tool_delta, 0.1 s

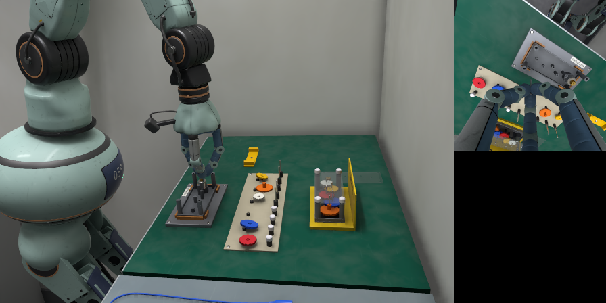R -81 364 794, 0 100 -1, 19 1 98, 0, tips 0 -8 146, 8 4 146, -6 3 147. Base. Camera 475, -3 38 92, 100 8 0

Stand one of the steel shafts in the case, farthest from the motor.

R508499502500500500500t500502498i496498498m504497498 B500500500
